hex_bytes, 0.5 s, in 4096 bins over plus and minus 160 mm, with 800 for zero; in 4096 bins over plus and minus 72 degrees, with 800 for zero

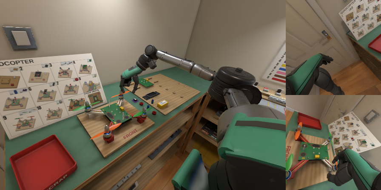R -43 310 533, 1 100 0, -99 1 -15, 21, tips 15 22 124, 15 72 125, 6 43 74, -10 40 66, -21 39 59. L -464 218 -37, -1 100 0, 71 1 -71, 96, tips 15 12 123, 21 -106 124, 4 -106 125, -13 -107 122, -28 -104 102. Base. Head -46 26. Camera 1304, 5 52 85, 99 -10 0

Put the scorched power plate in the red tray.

A8797E8638057FC4DEC83800800800800800800800800800800800800800800800800800800800800800000800800800800800800800800800800800800800800800800800800800800
